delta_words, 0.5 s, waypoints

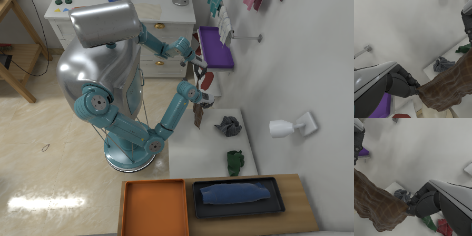R 208 803 559, 8 99 14, 99 -9 6, 0, tips 15 39 125, 21 48 125, 5 46 125. L 195 802 764, 10 99 -13, -99 9 -7, 0, tips 13 -42 125, 23 -48 125, 5 -50 125. Base. Camera 1079, 7 86 51, 100 -8 0

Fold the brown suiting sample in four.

R right 30 down 5 near 23 tipaway 1t502520493i498487495m500494497 L right 30 down 6 near 17 tipaway 0t504481493i496512495m500506497 B500500500
